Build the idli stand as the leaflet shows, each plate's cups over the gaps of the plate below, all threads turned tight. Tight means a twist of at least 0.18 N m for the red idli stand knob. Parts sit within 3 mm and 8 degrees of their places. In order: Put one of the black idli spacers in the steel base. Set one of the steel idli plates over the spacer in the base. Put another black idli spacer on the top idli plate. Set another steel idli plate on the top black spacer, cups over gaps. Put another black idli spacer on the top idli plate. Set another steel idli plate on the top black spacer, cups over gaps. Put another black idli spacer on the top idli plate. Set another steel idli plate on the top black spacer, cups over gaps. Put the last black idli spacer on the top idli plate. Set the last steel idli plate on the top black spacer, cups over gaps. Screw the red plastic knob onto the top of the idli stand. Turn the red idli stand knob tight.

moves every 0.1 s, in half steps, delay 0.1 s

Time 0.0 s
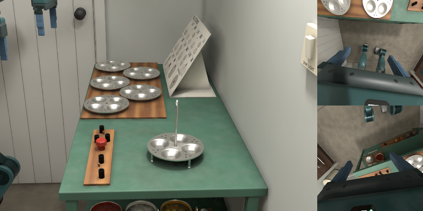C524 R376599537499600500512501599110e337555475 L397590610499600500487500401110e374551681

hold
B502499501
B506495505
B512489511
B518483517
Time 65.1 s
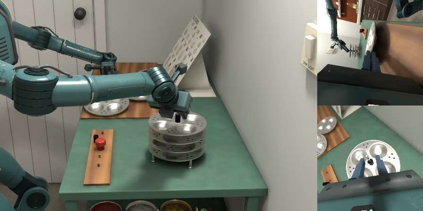C524 R510629521528570565592500461032e433581443 L448650621506523403498597523003e373611669

R476444472500498500500 L501450497475500499500
R463422478500494500500 L506434488471498499500e498498501
R446404494498488501500 L513426476472496498500
R429398514498482501500 L528422456479492497500
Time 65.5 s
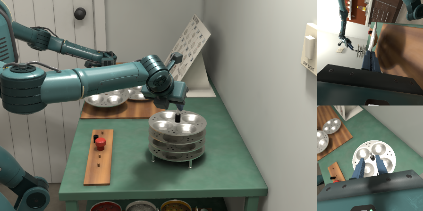C524 R505616516526570566593500464032e427576437 L449640619507508401499600507003e373611669

R415402527500478500500 L543422431488488497500
R400424536501474502500 L554422413495484498500
R389456542501472502500e479484483 L557426402497482499500
R386500543500472500500 L562434397500482500500
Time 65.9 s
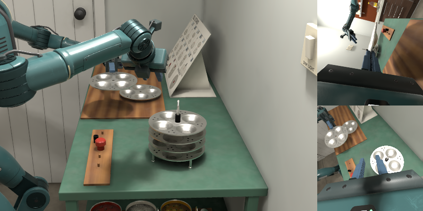C524 R486598522515571569598500479032e423572434 L457624605517500401500600500003e376610669

R390544539500472500500 L565442394500482500500
R402582536500474500500 L568452390500480500500
R417606531501478502500 L570460387499480498500e562496462
R430618525501482502500 L572468386499478498500
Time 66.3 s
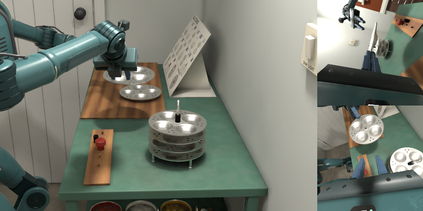C524 R464609530502571571600499498032e419576430 L471612582529500404500600500003e387610663

R439626520500484500500 L571476384499478498500
R447626519500486500500 L570482382500478500500
R455622517500488500500 L573486383500480500500
R466604512500490500500e516524515 L570492387499480498500
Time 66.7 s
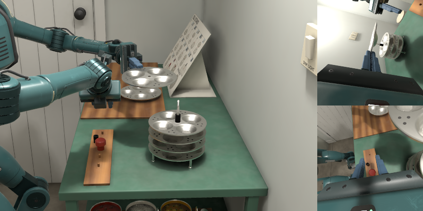C524 R452634534494570571600500509032e419583431 L485607558543500410500600500003e402608650

R477576507e512516512 L568496390499480498500
R486542504e506514508 L556498407502482499500
R494518501498498501500e504506503 L542498434502486499500
Re503500501 L524500462
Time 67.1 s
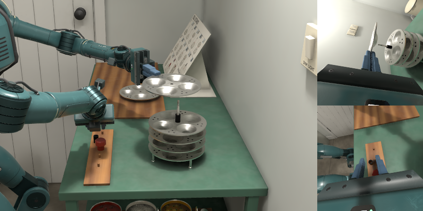C524 R447648536491570570599500512032e421586433 L498606536555500417500600500003e413606634

L511502486
L504500498499498498500
hold
L499500498
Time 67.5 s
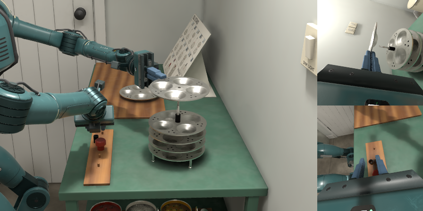C524 R447648536491571570599500513032e421586433 L500607535557500418500600500003e414606632

R498502501 L499512498497500499500
R498508505 L498534496496502500500
R497516508 L496546497496502500500
R500524509 L497536499
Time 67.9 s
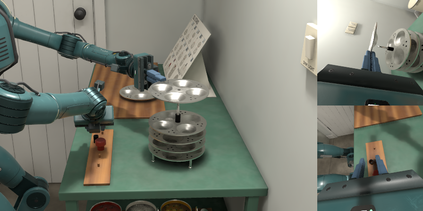C524 R447650537490571570599501513032e422586433 L499612534556498417500600498003e412613629

R498528505 L497520499
R497528504 L500510500
R499520503 L500510500
R500512500 L500514500
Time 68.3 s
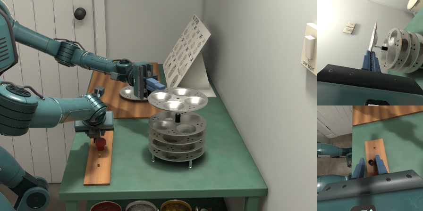C524 R447655538491571570599500513032e424589435 L499616534556498417500600498003e411616628

R500506500499502498468 L500518500
L500518500
R500500500500500500500 L500516500
L500510500
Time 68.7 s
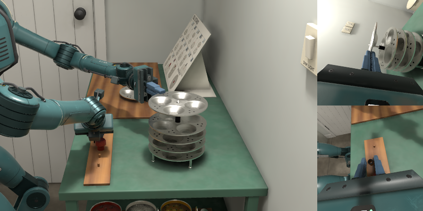C524 R447656538491571570599500512015e424589435 L499619534556498417500600498003e409619626

L500504500
L502502499
L502502499
L499502503
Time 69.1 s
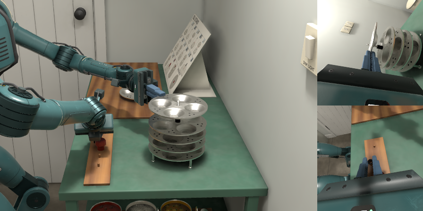C524 R447656538491571570599500512015e424589435 L500620534556498417500600498003e409619626

L496502502
L496500500
L496500497
L498500496
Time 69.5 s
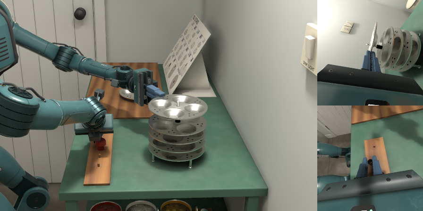C524 R447656538491571570599500512015e424589435 L499621534556498418500600498003e409620626

L500500496
L502500499
L502502499
L500508500
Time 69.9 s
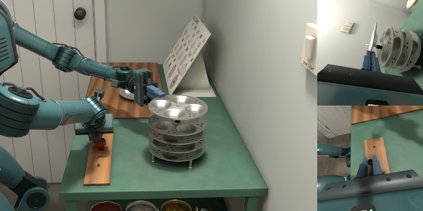C524 R447656538491571570599500512015e424589435 L499621534556498417500600498003e409620625

L498508501
L498504501
hold
hold
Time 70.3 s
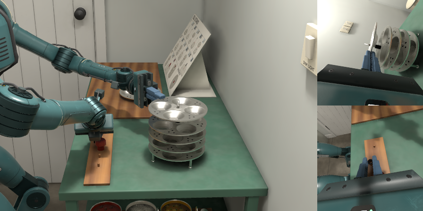C524 R447656538491571570599500512015e424589435 L499622534556498417500600498003e408621625

hold
L500502500
L500506500
L500514500
L498518501
L498520501
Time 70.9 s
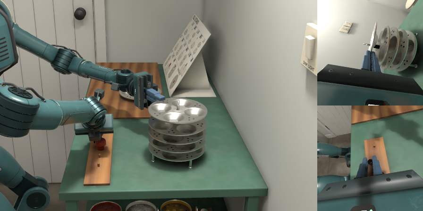C524 R447656538491571570599500512015e424589435 L499625534556498417500600498003e408622624

L499516498
hold
L499504498
hold
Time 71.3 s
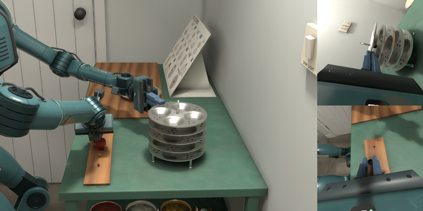C524 R447656538491571570599500512015e424589435 L499627534556497417500600497003e407624623

hold
L500500500
hold
L500500500500500500513
hold
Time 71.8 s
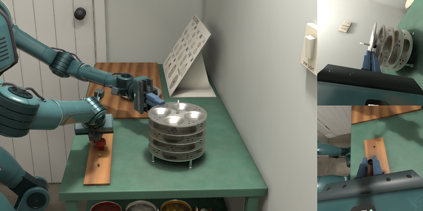C524 R447656538491571570599500512015e424589435 L499627534556497417500600497007e407624623

hold
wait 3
R502498499 L499500503
R500488500 L494500510
R502474499 L487502519
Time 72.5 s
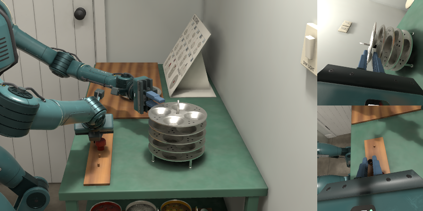C524 R447655537491571570599500512015e423589435 L499627534556497417500600497016e406624623

R510452498500504500500 L477504540501492502500
R523430493500512500500 L470508558502482504500
R548410488502522499500 L467512575501468506500
R568402481502530499500 L467516584500456509540
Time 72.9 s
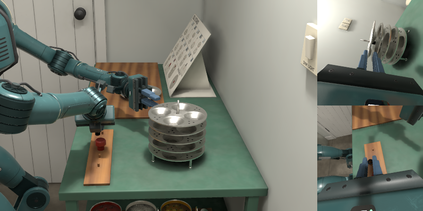C524 R450644537495571570600500507015e421584432 L494628544563499423499600498016e400625636

R586402477500538500500 L467520593500446509500
R598404473500544500500e496464495 L466522600502440510500e470498539
R607414469500548500500e503466501 L462524607502436510500e448512540
R614422466500550500500e508470507 L456526616502432513500e445522528
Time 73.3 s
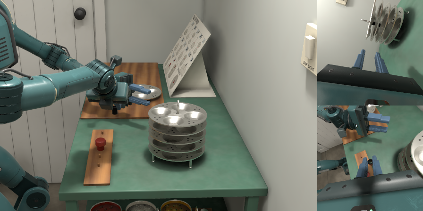C524 R469624532515571569598500479015e420577431 L487632563588506453492600497039e390625649

R614434466500552500500e515476513 L453528624502428513500e447530514
R610444466502550499500e519478517 L450528628502424513500e454534502
R586462472502540499500 L445528632504422514500e461534492
R558476481500528500500 L441530632502420514500e466534485
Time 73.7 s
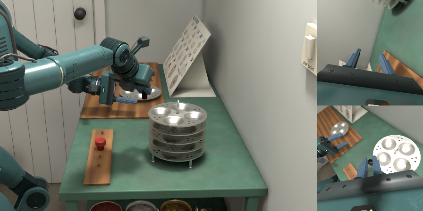C524 R494611524540571559583500444015e423572434 L475639593598517509484598492056e380631651

R527488492 L442528629502422513500e475530481
R510496498500504500500 L443526618503428512500
L454520590502444510500
L468514559501462506500
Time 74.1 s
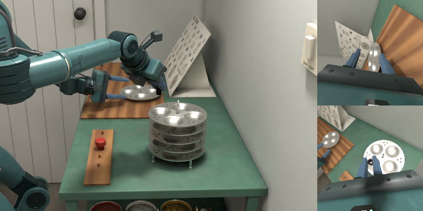C524 R497609523543571556579500439015e424571435 L464644614583524550480597486056e375636648

L486506531502480504500
L496504511501492502500
hold
L502500499
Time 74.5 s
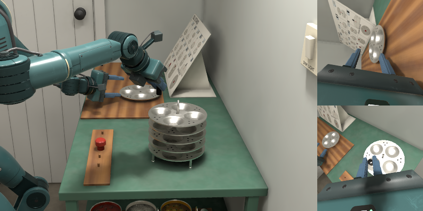C524 R497609523543571556579500439015e424572435 L461646620575526561480597484056e375637647

R504502498
R533506495 L504504503
R564508494 L505512506
R568510494 L507522510
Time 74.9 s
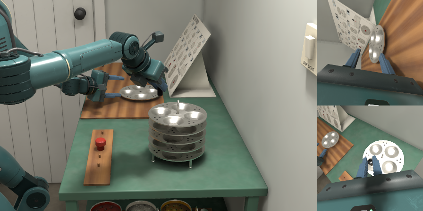C524 R504610522543571556579500439015e427572438 L462647621575526561480597484056e375637647

R553508495 L509526514
R529508495 L510522517
R510508498 L515516517
R502508499 L516510515
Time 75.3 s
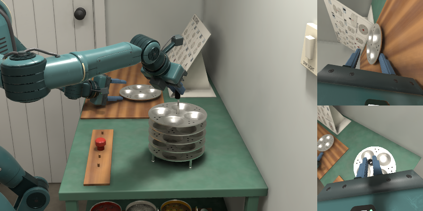C524 R511612521543571556579500439015e430573441 L464651623575526561480597484056e374637648

R500508500 L515504513
R500514500 L511502510
R501518502 L508502507500500500460
R500520500 L504502503500500500460
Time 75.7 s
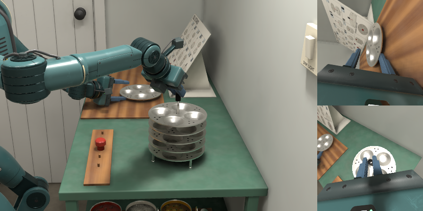C524 R511614521543571556579500439015e431574441 L466652625575526560480597483055e374636648

R500518500 L501500502500500500460
R502512499 L500498500500500500460
R504508500 L500498500500500500467
R501504502
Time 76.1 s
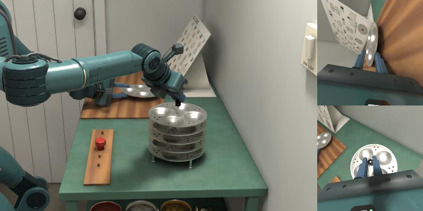C524 R511617521543571556579500439015e431575441 L467652626575526560480597483019e374636648

R499504503
R496504502
L500502500
R497504499
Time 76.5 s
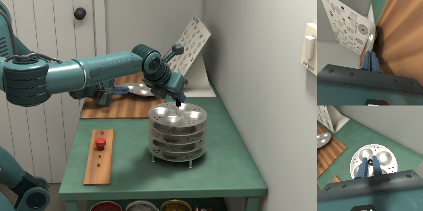C524 R511618522543571556579500439015e431575441 L467651626575526561480597483003e374636648

R498502496
R500502496
hold
R504502498
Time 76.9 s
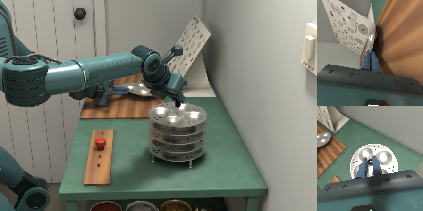C524 R511618521543570556579500439015e431576441 L467652626575525561481597484003e374636648

hold
R502504499
R500506500
hold
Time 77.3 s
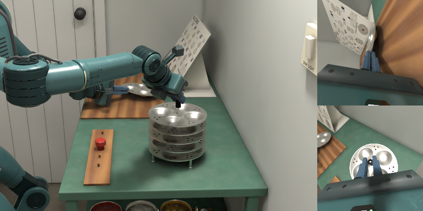C524 R511619521543571556579500439015e431576441 L467652626575525561481597484003e374636648

hold
hold
R500504500
R500510500
R500518500
